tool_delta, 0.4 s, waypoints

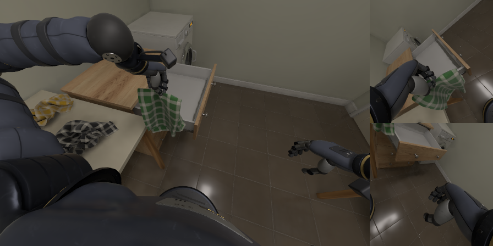R 389 419 132, 0 100 0, -22 0 98, 40, tips 14 19 124, 21 74 125, 4 75 125, -12 75 122, -28 77 109. L -87 296 338, -1 100 -4, -32 -5 -95, 0, tips 17 -46 121, 23 -61 126, 4 -60 125, -13 -55 122, -28 -56 110. Base. Head 18 55. Camera 1302, 0 82 57, 100 0 0

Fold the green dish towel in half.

R500500500500500499499t500500500i500500500r500500500l500500500 L500498540505500499500t503471483i497521490m501510496r501500500l500500500 B500500500 E500500
